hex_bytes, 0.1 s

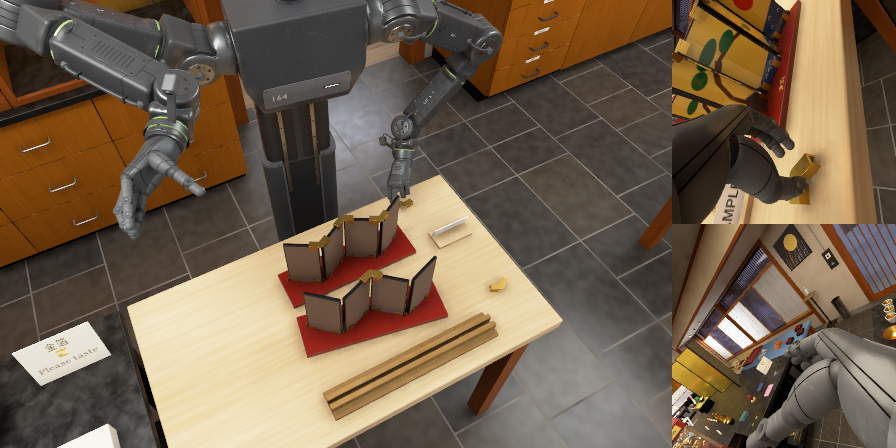R -247 543 435, 54 12 -83, -84 5 -54, 81, tips 13 -10 103, 18 89 104, 3 90 105, -11 90 102, -24 88 86. L 142 1195 977, 20 96 -18, 43 8 90, 30, tips 13 -18 105, 20 -60 106, 5 -61 106, -8 -34 55, -18 -33 50. Base. Camera 2011, -3 80 60, 100 4 0

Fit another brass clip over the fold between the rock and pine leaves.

800800800800800800000800800800800800800800800800800800800800800800818801849800800800B427FF7DF7FA7FA8217F98008137FA800800800800800800800800800
